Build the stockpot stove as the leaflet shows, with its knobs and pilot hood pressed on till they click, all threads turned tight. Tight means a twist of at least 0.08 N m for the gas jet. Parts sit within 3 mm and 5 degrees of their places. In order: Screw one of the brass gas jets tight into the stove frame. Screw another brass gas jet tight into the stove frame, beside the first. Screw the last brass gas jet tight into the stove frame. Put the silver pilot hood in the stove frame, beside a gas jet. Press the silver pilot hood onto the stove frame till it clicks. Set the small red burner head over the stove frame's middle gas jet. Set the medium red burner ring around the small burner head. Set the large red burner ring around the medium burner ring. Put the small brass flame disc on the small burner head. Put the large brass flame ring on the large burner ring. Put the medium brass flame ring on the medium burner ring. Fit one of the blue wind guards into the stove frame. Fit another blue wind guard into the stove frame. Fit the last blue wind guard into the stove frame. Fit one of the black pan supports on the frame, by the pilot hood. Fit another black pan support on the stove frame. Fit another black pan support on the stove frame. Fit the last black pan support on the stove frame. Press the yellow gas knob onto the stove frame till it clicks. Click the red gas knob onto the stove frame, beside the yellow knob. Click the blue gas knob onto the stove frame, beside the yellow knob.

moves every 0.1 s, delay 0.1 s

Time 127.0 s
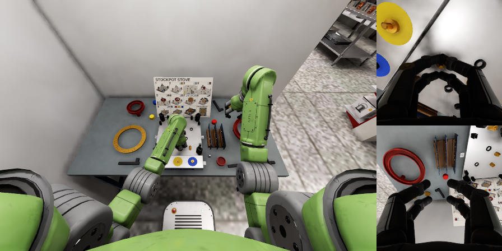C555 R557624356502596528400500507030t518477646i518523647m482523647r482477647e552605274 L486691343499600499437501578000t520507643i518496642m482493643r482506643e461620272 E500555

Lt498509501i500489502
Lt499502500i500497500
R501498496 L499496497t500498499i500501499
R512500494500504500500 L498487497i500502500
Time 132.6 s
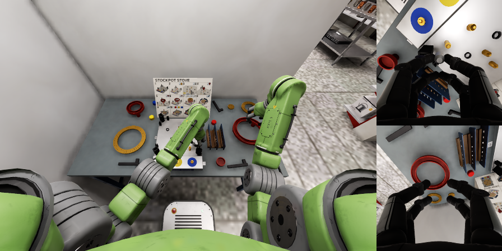C555 R585630350509596526405500532030t518477646i518523647m482523647r482477647e558610272 L511670340500600500427500568013t518514646i518486646m482494643r482506643e470610275 E500555

L486518506500477500500
L494514502500489501500
L498505500
hold
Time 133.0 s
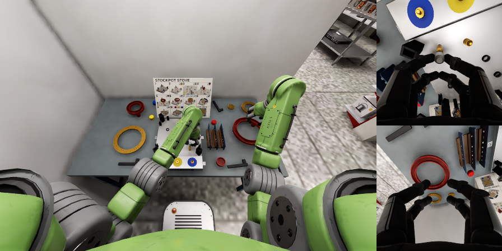C555 R585630350509596526405500532030t518477646i518523647m482523647r482477647e558610272 L504676344500600499406500535013t518514646i518486646m482494643r482506643e468610276 E500555

hold
L499508499e500499500
L499517499
L499520499
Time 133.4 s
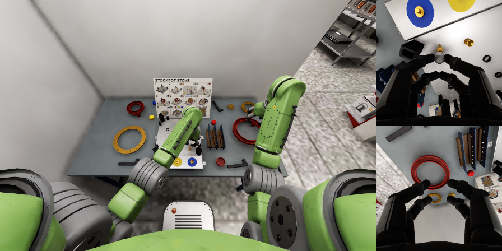C555 R585630350509596526405500532030t518477646i518523647m482523647r482477647e558610272 L504679344499600499406500535013t518514646i518486646m482494643r482506643e467611276 E500555

L499515499501500499500
L499508499
hold
hold
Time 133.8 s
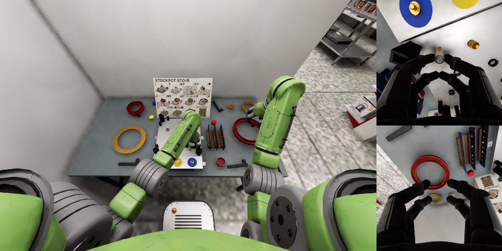C555 R585630350509596526405500532030t518477646i518523647m482523647r482477647e558610271 L504684344500600500407500536013t518514646i518486646m482494643r482506643e467613276 E500555

hold
Lt500493498i500509497m500503499r500497499
Lt500498499i500503499m500501500r500499500
Lt500501500i500499500m500499500r500501500
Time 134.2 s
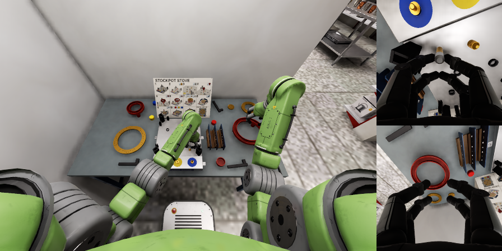C555 R585630350509596526405500532030t518477646i518523647m482523647r482477647e558610272 L504684344500600500407500536013t518515647i518486646m482493643r482507643e467613276 E500555

Lt500501500i500499500m500499500r500501500
Lt500502500i500498500m500498500r500502500
Lt500502500i500498500m500497500r500503500
Lt500503500i500497500m500497500r500503500
Li500498500m500494501r500506501
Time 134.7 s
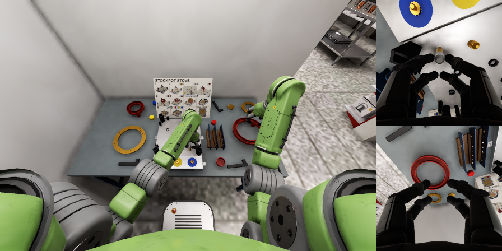C555 R585630350509596526405500532030t518477646i518523647m482523647r482477647e558610272 L504684344500600500407500536019t518518647i518483647m482491643r482509644e467613276 E500555

Lt500501500
Li500498500m500497501
L499498499
L500494499
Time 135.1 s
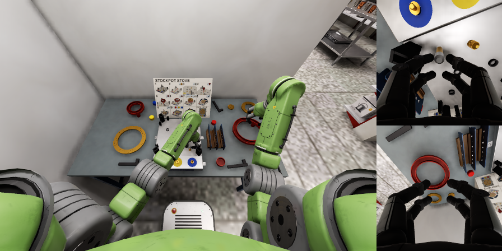C555 R585630350509596526405500532030t518477646i518523647m482523647r482477647e558610271 L504684344500600500407500536021t518519647i518482646m482486644r482514644e467613276 E500555

L500489498i500498500
L499486498i500499500m500499501r500501501
L499486499m500497501r500503501
L499491500m500496501r500504501
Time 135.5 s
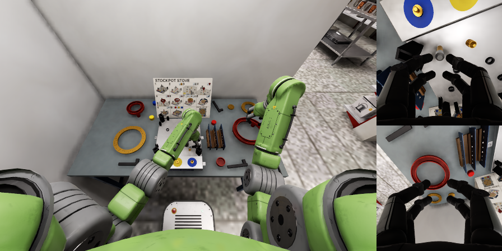C555 R585630350509596526405500532030t518477646i518523647m482523647r482477647e558610272 L504680343500600500407500536023t518519647i518480646m482485645r482515645e467612275 E500555

Lm500496501r500503501
L499499499r500503501
hold
Lt500497500i500502501m500502501r500499501
Lt500494500i500504501m500504501r500496501
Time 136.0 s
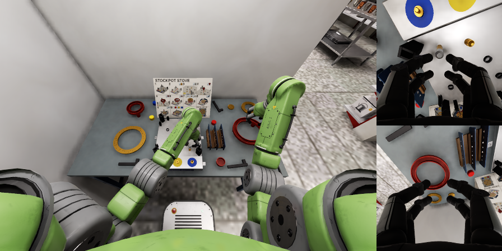C555 R585630350509596526405500532030t518477646i518523647m482523647r482477647e558610271 L504678344500600500407500535023t518519647i518480646m482481646r482519646e467611275 E500555

Li500505500m500505500
Lt500494500i500506500m500506500r500494500
Lt500495500i500506500m500506500r500494500
Lt500495500i500506500m500505500r500494500
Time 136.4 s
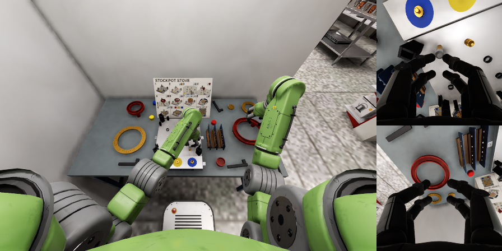C555 R585630350509596526405500532030t518477646i518523647m482523647r482477647e558610272 L504678344500600500407500536012t518513647i518485647m482486647r482515647e467611275 E500555

Lt500495500i500506500m500506500r500494500
Lt500495500i500506500m500506500r500494500
L499500499t500499499i500502499m500502499r500498499
L499505499t500486493i500520490m500519490r500480490
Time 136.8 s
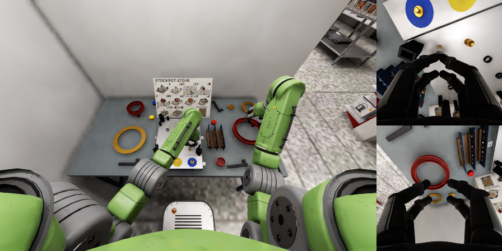C555 R585630350509596526405500532030t518477646i518523647m482523647r482477647e558610272 L504678344500600500407500536000t518506647i518492647m482493647r482507647e467611275 E500555

L499510499t500470480i500541469m500540469r500459469
L499513499t500465475i500546460m500546460r500454460
L499517498t500470480i500540470m500540469r500460469
L499517498t500474484i500535476m500535475r500464474
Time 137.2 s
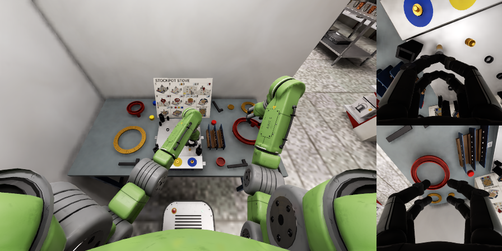C555 R585630351509596526405500532030t518477646i518523647m482523647r482477647e558610272 L504680345500600501407500536000t518504645i518495645m482495645r482504646e467612277 E500555

L500515498t500478487i500531481m500530480r500469479
L500506498t500482490i500525486m500525485r500474484
L499497498t500486494i500520491m500520490r500480490
L499495498t500490496i500513495m500514494r500486493
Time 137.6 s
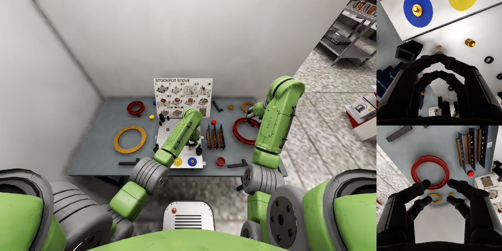C555 R585630351509596526405500532030t518477646i518523647m482523647r482477647e559610272 L504680345500600500407500536000t518505646i518495645m482495646r482505646e468611278 E500555

Lt500490496m500513494r500487494
Lt500489495i500515493m500515493r500485493
Li500517492m500516492r500484492
Lt500488494i500518491m500518491r500482491
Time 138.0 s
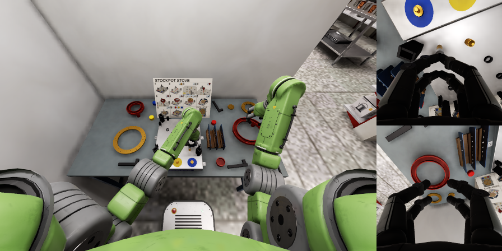C555 R585630350509596526405500532030t518477646i518523647m482523647r482477647e558610271 L504679344500600500407500536000t518505646i518494646m482495646r482505646e467611275 E500555

Lt500487493i500519490m500519490r500481490
Lt500486492i500520489m500520489r500480489
L499500501t500488494i500517491m500516491r500483491
Lt500496498i500506497m500506497r500494497
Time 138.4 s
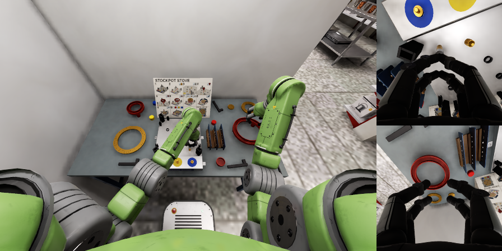C555 R585630350509596526405500532030t518477646i518523647m482523647r482477647e558610272 L504679344500600500407500536000t518505646i518494646m482495646r482505646e467611275 E500555

Lt500498499i500503499m500503499r500497498
Lt500498498i500503498m500503498
Lt500498498
Lt500500499i500502499m500501499r500498499
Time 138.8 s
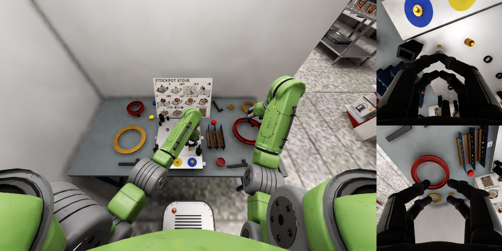C555 R585630350509596526405500532030t518477646i518523647m482523647r482477647e558610272 L504679344500600500407500536000t518506646i518493646m482494646r482507646e467611276 E500555

Lt500506500i500495500m500494500r500505500
Lt500513501i500487501m500487501r500513501
Lt500514501i500485501m500485501r500515501
Lr500511500
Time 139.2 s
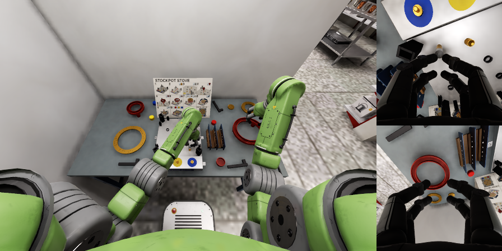C555 R585630350509596526405500532030t518477646i518523647m482523647r482477647e558610271 L504679344500600500407500536013t518515647i518486646m482486646r482514647e467611276 E500555

Lt500504500i500495500m500495500
hold
hold
L500505499t500499500r500499500
L499515499m500501500r500499500
